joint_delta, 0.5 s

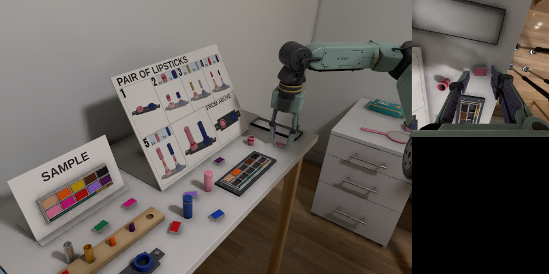R joints 71 108 -76 122 -67 92 133, 606 -41 41, 0 0 -100, -98 -18 0, 45. Torso joints 574. Base. Camera 273 775 529, 52 -68 -51, -78 -62 2

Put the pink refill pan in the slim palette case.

R499493481513479487502494 B500500500
